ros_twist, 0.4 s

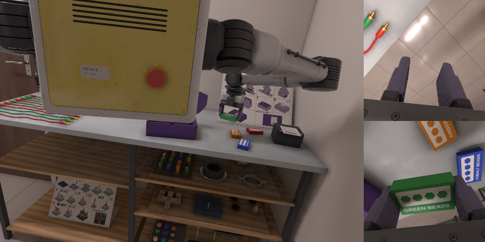R 432 -399 119, 1 -1 -100, -53 -85 0, 74. L 371 343 160, 7 -16 -98, -92 -39 0, 40. Base. Camera -493 -80 415, 93 -10 -34, -7 -99 10

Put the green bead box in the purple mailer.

right_twist: {linear: {x: 0.027, y: 0.231, z: 0.000}, angular: {x: 0.01, y: 0.01, z: 0.65}}
right_gripper: {position: 0.071}
left_twist: {linear: {x: 0.000, y: 0.000, z: 0.000}, angular: {x: 0.00, y: 0.00, z: 0.00}}
left_gripper: {position: 0.040}
cmd_vel: {linear: {x: 0.000, y: 0.000}, angular: {z: 0.000}}
